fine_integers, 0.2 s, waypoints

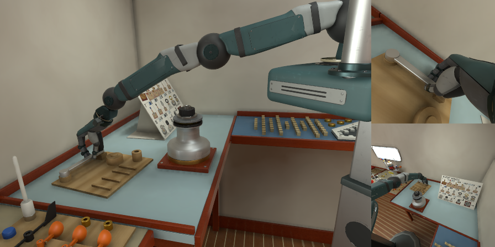R 575 587 43, -5 6 -100, 75 66 0, 15, tips 15 29 124, 21 58 126, 4 59 125. Base. Camera -322 660 408, 85 -44 -30, -47 -88 -4
57548,58728,4343,-12697,-27922,-552,1460,1502,2897,12437,2080,5830,12578,412,5883,12516,0,0,0

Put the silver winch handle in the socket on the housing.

57558,58653,4818,-12683,-27924,-560,10,1710,4933,11776,1999,4347,11988,435,5310,12280,8,0,3
